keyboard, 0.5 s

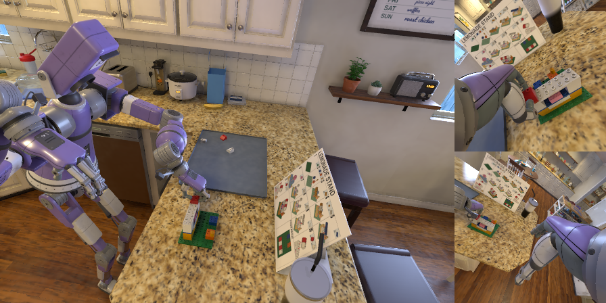R -314 395 393, 0 100 0, 97 0 -24, 96, tips 15 -12 123, 21 106 124, 4 106 125, -13 107 122. L -72 686 614, 0 100 -3, -99 0 16, 13, tips 17 -29 102, 17 -69 109, 6 -44 68, -10 -41 61. Base. Camera 782, 5 58 81, 100 -8 0

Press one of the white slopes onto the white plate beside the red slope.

L> r23 w1 z11 thumb 0 8 4 index -1 -6 -1 middle 0 0 6 ring 0 1 4
